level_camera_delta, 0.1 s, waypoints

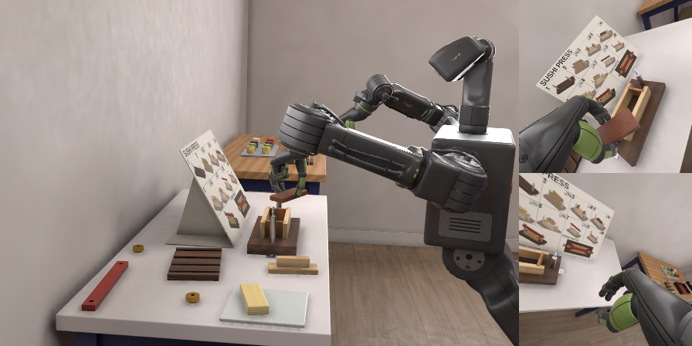R 261 295 1771, -2 100 -3, -81 0 59, 22, tips 15 28 124, 24 65 126, 7 65 125, -10 40 66, -22 39 60. L 87 363 1499, 1 100 0, 78 0 -62, 39, tips 15 -18 125, 23 -73 125, 6 -73 125, -10 -42 58, -22 -42 52. Base. Camera 528, 0 21 98, 100 -2 0

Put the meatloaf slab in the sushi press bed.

R500500499500500500499t500500500i500500500m500500500r500501499l500500500 L490491534501470499486t501493499i500504499m500503499r501501501l500500500 B501500500
